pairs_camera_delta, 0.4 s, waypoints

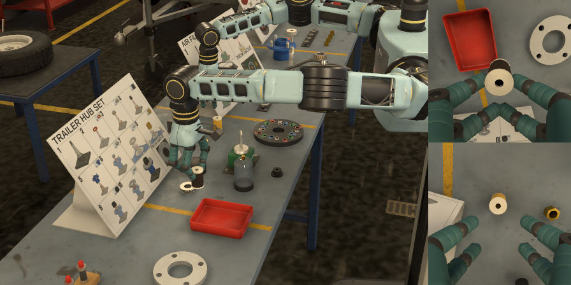R -12 -140 1845, 4 87 50, -17 50 -85, 46, tips 19 -31 131, 19 31 131, -19 31 131, -19 -31 131. L -57 64 1332, 4 87 49, -49 45 -75, 22, tips 18 19 130, 19 -20 131, -19 -5 125, -19 5 125. Base. Camera 904, -4 -87 -50

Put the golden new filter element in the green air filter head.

R: position x=+0 y=+0 z=+0 rotation rx=+0.0 ry=-0.1 rz=+0.1 grip=+1 thumb thumb_x=+0 thumb_y=+0 thumb_z=-1 index index_x=+0 index_y=+0 index_z=+0 middle middle_x=+0 middle_y=+0 middle_z=+0 ring ring_x=+0 ring_y=+0 ring_z=+0 | L: position x=+1 y=-1 z=+2 rotation rx=+0.0 ry=+0.3 rz=+0.4 grip=-15 thumb thumb_x=+0 thumb_y=-24 thumb_z=-12 index index_x=+0 index_y=+38 index_z=-22 middle middle_x=+0 middle_y=+19 middle_z=-13 ring ring_x=+0 ring_y=-19 ring_z=-13 | base forward=+0 left=+0 turn_left=+0.0
